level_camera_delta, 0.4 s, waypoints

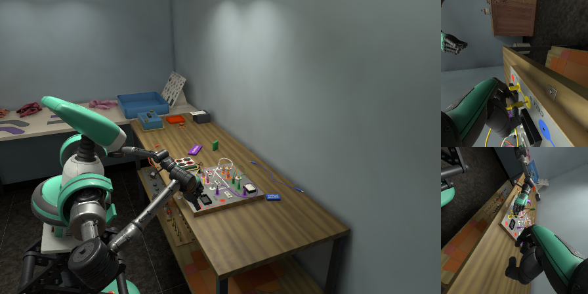R -83 662 962, 40 90 14, -32 0 95, 13, tips 18 27 106, 18 67 108, 6 44 74, -10 40 66, -21 39 60. L -133 811 1312, 75 65 14, -19 0 98, 1, tips 17 -34 107, 19 -55 108, 7 -45 62, -10 -43 55, -22 -42 51. Base. Camera 1667, 0 41 91, 100 0 0

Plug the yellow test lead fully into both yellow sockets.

R500500500500500500499t500500501i500500500m500500500r500500500l500500500 L495509500500500500499t503482490i504517488m500501501r500500500l501501501 B500500500
